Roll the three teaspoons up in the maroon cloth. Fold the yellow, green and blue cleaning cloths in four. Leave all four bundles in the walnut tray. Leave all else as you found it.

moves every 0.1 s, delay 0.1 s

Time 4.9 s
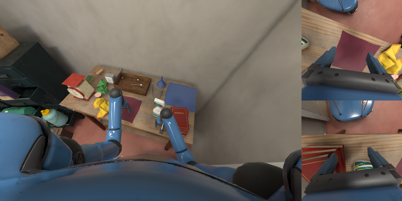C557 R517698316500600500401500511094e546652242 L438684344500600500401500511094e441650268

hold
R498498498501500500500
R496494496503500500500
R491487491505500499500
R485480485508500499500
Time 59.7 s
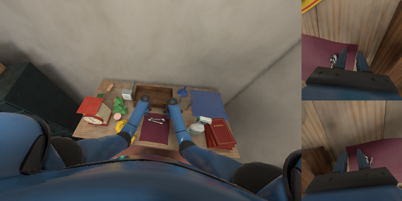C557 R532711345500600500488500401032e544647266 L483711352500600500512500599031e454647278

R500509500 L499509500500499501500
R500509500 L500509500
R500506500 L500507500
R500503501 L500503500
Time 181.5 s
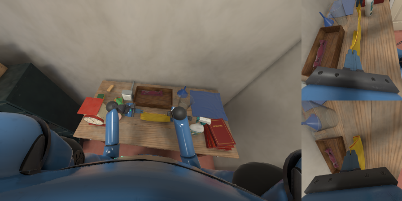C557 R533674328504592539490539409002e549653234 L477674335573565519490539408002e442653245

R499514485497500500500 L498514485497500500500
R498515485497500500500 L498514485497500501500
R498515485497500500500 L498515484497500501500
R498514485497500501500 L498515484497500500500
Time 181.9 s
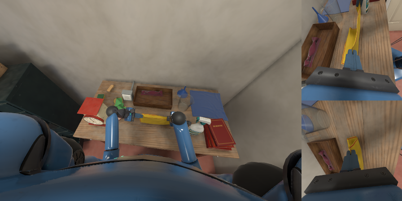C557 R532681321504594535489535407002e550652228 L476680328573567517490534407002e442652239

R498513485497500501500 L498514485497500500500
R498514484496500500500 L498514485497500501500
R498514484496500500500 L498514485497500501500
R499515484497499501500 L498514485497500500500
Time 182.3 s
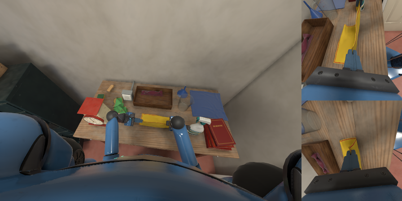C557 R531687314504595530489530405002e552652223 L475687321572568514490530405002e443652234

R499514485497500501500 L498515484497500500500
R498513486497500500500 L499514485497500501500
R498510489498500500500 L499510489
R499506493 L499506494499501500500
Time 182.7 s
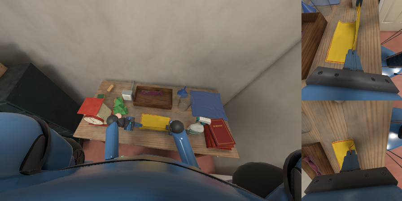C557 R531693308503596526489527404002e554651218 L474693315572568511489527404002e444651229

R500503497
R500501500499500500500 L500500499499500500500
hold
hold
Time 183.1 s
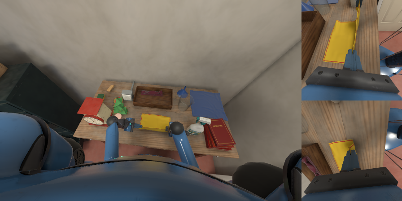C557 R531694307503597525489526404002e554651218 L474693314572568510489526404002e444651229

hold
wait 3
R501500502499500500500 L500500503499499501500
R501500505498500500500 L501501506499497502500
R501500510495500501500 L501501510497494504500
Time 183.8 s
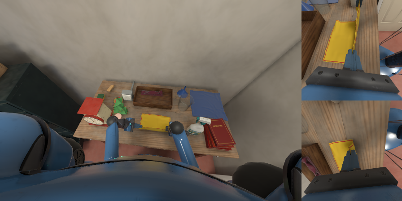C557 R531693308503597525489525404002e553651220 L474693315571569510490525404002e444651230

R502501513492500501500 L501501514496492507500
R502501515492500501500 L501501516495491508500
R502502516492500501500 L501502516495491507500
R502502515492500501500 L501503515496491507500
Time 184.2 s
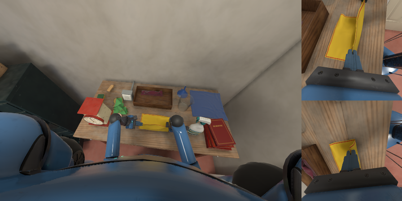C557 R532694313501599516489516402002e550652228 L475694320564576513498519402002e442652233

R502503514492500501500 L501504514496491508500
R502504513492500501500 L502504513495491508500
R502505513493500500500 L502505513495491507500
R501506513493500500500 L501507513495491507500
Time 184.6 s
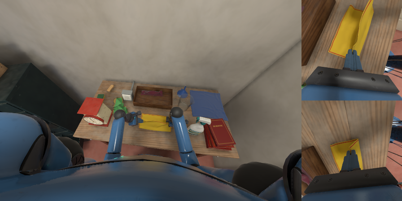C557 R533696321500600502489502401002e547652244 L476696327551585516512511401002e441652239

R501506513493500501500 L501507513495491507500
R502507513493500501500 L501507512495491507500
R502507513493500501500 L502507512496492508500
R502506512493500501500 L502507512496492508500
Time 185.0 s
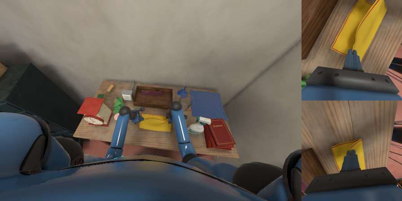C557 R533699326499600491489491401002e546650255 L476699333539591515524506403002e441653246

R502506512493500501500 L501507512495491507500
R501508512493500501500 L501508511495491507500
R501509511494500501500 L501509511495491507500
R501510510494500501500 L501510511495491507500
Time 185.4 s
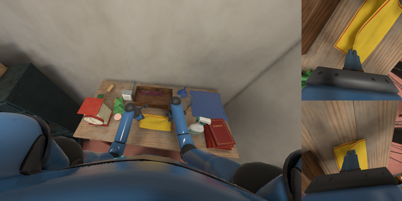C557 R534703332497598479489479403002e545647265 L477703338527596513536502407002e443652254

R501510510494500501500 L501511510495491508500
R502509511494500500500 L501511510496491508500
R502510511493500500500 L502510510496492507500
R501511511494500501500 L502511510495492507500
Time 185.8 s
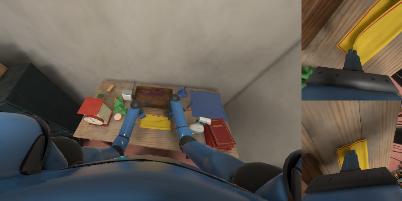C557 R535707336497595470489470405002e544643277 L477708343514599508549501413002e446651263

R501512511494500501500 L501512510495492507500
R501513511494500501500 L501514510496492506500
R501513510495500501500 L501515509497493505500
R501510507497500500500 L501511507498495504500
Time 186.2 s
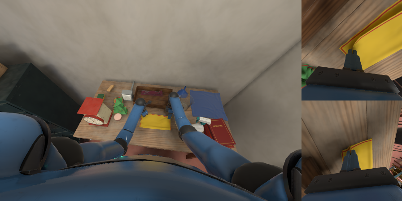C557 R535713341495592460490460409002e544634290 L478714348503600502559500419002e450649272

R501506504498500500500 L500506505499497503500
L500502501
L500500499
hold
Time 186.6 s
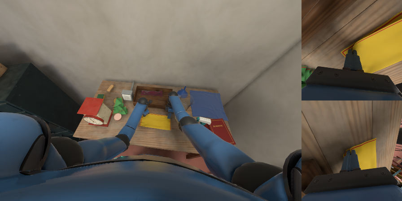C557 R535716343495591458490458410002e544631294 L478717349500600500562501422002e451648274

hold
R500500501500500500526 L500500500500500500526
R500499501
R500498502 L499500501499500499500
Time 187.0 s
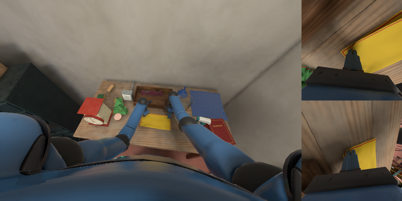C557 R535716343495591458490458410005e544631294 L478717349500600501562501421002e451648275

R500498502
R500497502 L499499501
hold
L499500500
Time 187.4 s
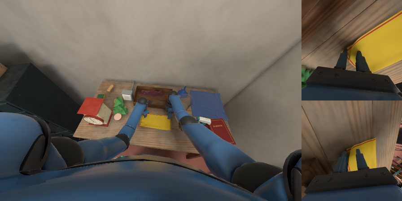C557 R535715344495591458490458410028e544630295 L478717350501600500562499421028e451648275

R500500500
hold
hold
hold
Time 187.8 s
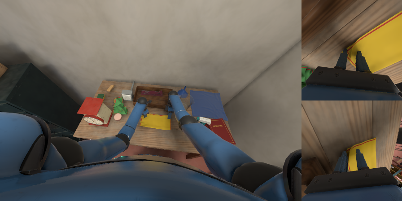C557 R535715344495591458490458410028e544630295 L478717350501600500562500421028e451648275

R500496501501501499532 L500494500
R500490502503502499500 L500487500500501500500
R499483504506503498500 L498478501500502501500
R498478504509505497500 L496471502500504501500
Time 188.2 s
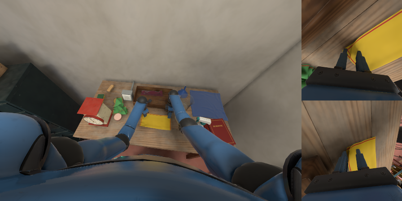C557 R535710345495593463486463408032e544634290 L477711350500600500561500421028e451648275

R495479502508508497500 L493471503501506500500
R493484499506511496500 L490475503502508500500
R491488498506513496500 L488480504502510500500
R490491497505514496500 L486482506502511501500
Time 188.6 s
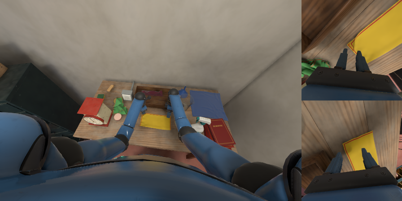C557 R532703346496597475470475408060e543640281 L473700352500600503551502414028e450648274

R490492496505515496500 L486482506502510501500
R490492496505515497500 L486482506502510500500
R490492496505515497500 L486483505502511500500
R490492496505515496500 L486483505502511500500
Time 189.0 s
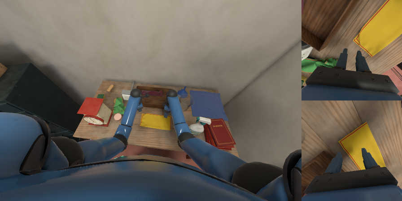C557 R528700344496598482451483415060e543643276 L468693354500600505538505407028e448648274

R489493496504515496500 L485484506503511501500
R489495495503516497500 L484485507503511501500
R489498496503516498500 L482488507502510501500
R489501496502516498500 L482490508502510501500
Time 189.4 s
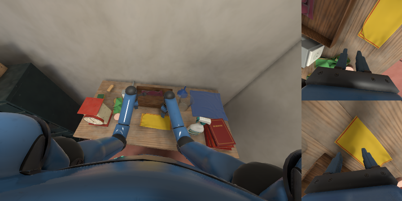C557 R524697342498599489431491429060e541645271 L461686357501600509521509403028e447648275

R489503496502516499500 L482492508502510501500
R488503497502516499500 L481492508502510502500
R488503496502516499500 L481492508502510502500
R488504496501516499500 L481492508502510501500
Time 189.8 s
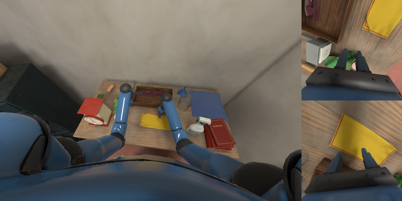C557 R518698340499600493413495451060e540646267 L451682361500599513503513401028e444648277

R488504496501516499500 L481492508502511501500
R488503496502516499500 L481493508502511502500
R488503496502516500500 L481493508503510502500
R488503496502517500500 L481492508503510501500
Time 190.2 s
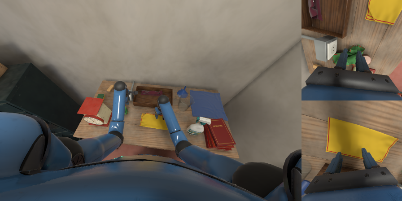C557 R512700339498600496403497474060e539647265 L442679364501599516487516402028e442647279

R488504496501517499500 L481492508502510501500
R489504496501516499500 L481492508502510501500
R488503496502516499500 L481492509502510502500
R489503496502515499500 L482493508502510502500
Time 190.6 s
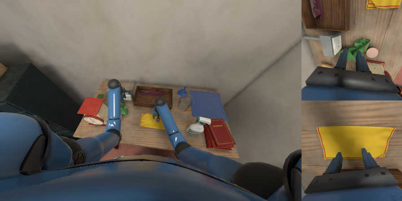C557 R507702337499600499400499500060e537647264 L434675368502598519471519406028e439646282

R492502497501511499500 L486495505502507501500
R495501498500507500500 L492496503501504500500
L497498502
hold
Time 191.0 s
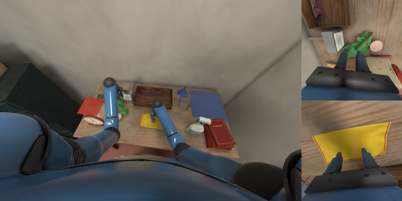C557 R505703336500600499401500512060e537647263 L430674370503598521464520409028e437645284

R500500500
hold
hold
R500502500
R500506500
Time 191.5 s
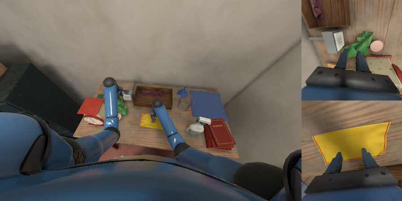C557 R504703336500600499401500512060e536647263 L430674370503598520464520409028e437645284

R501511500
R501516500
R501518500501500500500
R500518500
